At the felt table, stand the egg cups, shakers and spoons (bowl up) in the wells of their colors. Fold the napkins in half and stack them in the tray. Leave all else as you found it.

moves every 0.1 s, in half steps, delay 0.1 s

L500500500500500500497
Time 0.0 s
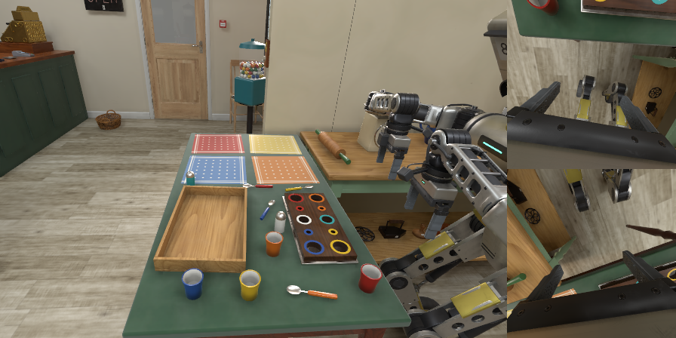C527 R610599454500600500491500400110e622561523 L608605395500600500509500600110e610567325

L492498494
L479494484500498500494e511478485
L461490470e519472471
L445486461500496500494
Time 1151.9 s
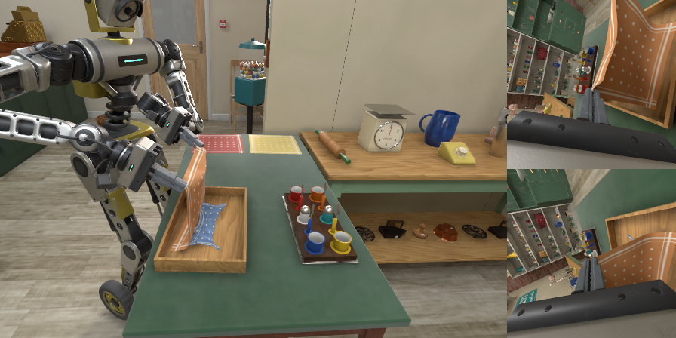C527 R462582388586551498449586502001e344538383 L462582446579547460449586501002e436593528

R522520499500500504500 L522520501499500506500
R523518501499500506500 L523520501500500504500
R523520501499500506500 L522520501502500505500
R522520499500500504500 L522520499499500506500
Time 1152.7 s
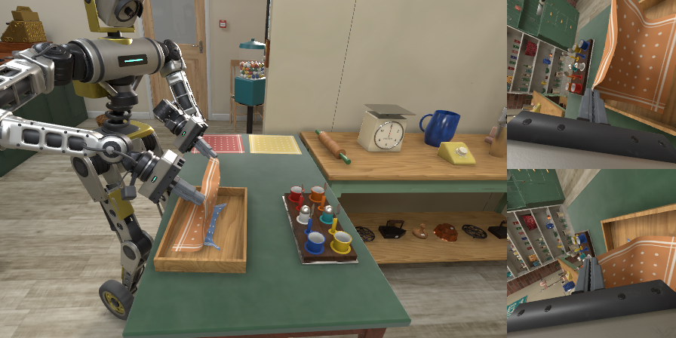C527 R472591388581558499442581501001e357543383 L472591446575553461442582501002e439593533

R522520499500500504500 L522520499500500504500
R522518499500500504500 L522518499500502504500
R522518499500500504500 L522518499499502506500
R522520501499500506500 L523520501499500506500
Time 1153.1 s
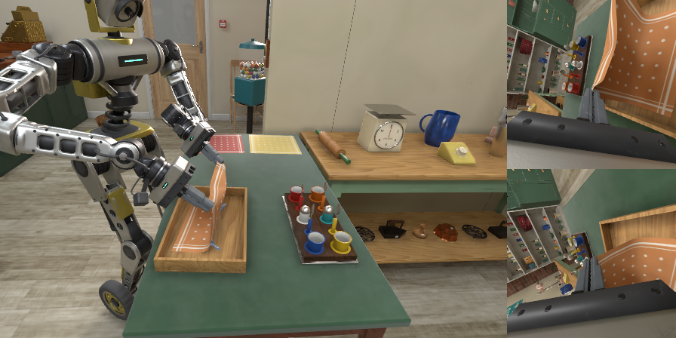C527 R477595388580561499439580501001e363546383 L477595446573556460440580501002e440593534

R522520501 L522520501500500504500
R523520501500500504500 L523520501500500504500
R522520499500500504500 L522520499500500504500
R520516498500500504500 L520518500500500504500
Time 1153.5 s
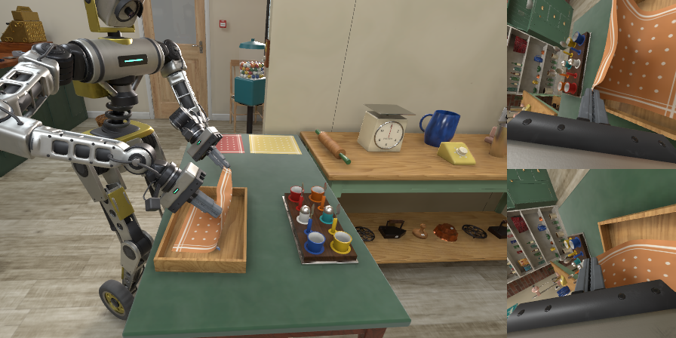C527 R482600388577563499437577501001e369548384 L482600446571558460437577501002e441593536

R515514500498502504500 L518514499
R513512501 L513510501501500503500
R509508500499500502500 L509508500
R504504500 L504504500499500502500
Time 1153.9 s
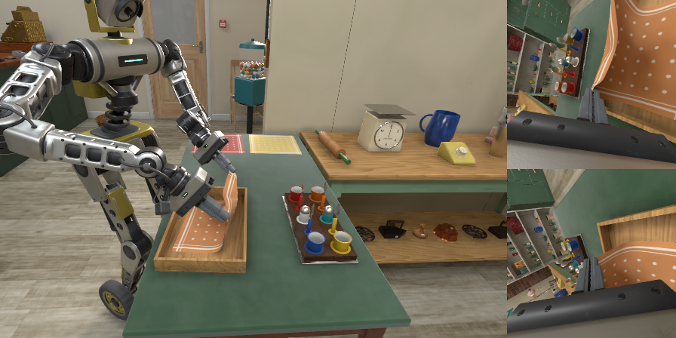C527 R485603388576565498435576501001e374549386 L486603446569560460435576501002e443593536

L500502500
hold
hold
hold
